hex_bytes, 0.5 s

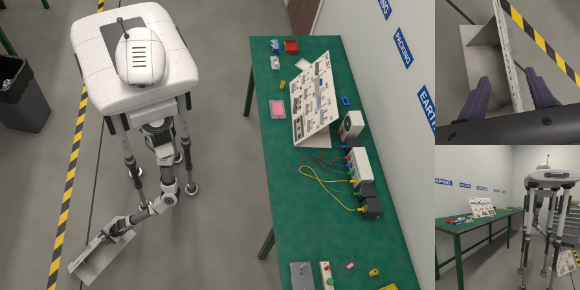R -591 2082 593, -64 75 -14, -69 -49 53, 49. Base. Camera 2375, 3 86 51, 100 -3 0

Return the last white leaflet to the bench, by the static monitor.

82081EA59800800800BAA800800800
